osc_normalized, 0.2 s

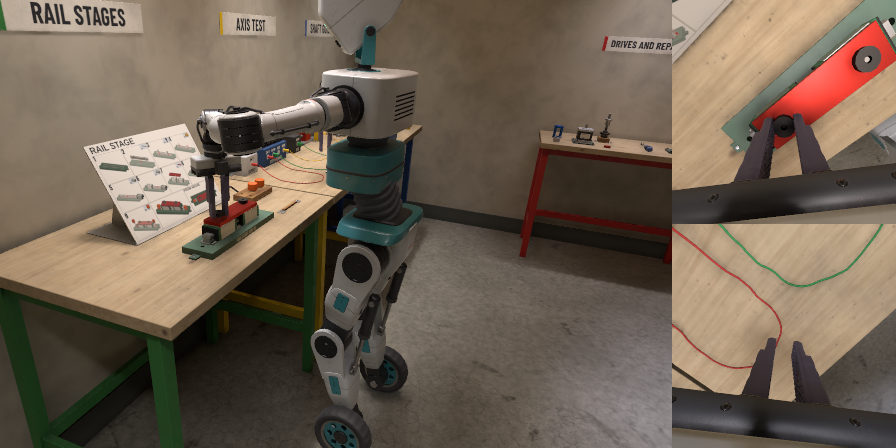R 405 -414 122, 0 0 -100, -77 -64 0, 22. L 339 357 94, 0 0 -100, -45 -89 0, 27. Base. Camera -499 1332 588, 40 -83 -38, -89 -45 5

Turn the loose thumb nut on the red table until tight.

[0.000, 0.000, 0.000, 0.000, 0.000, 0.000, 0.65, 0.000, 0.000, 0.000, 0.000, 0.000, 0.000, 0.42, 0.000, 0.000, 0.000]
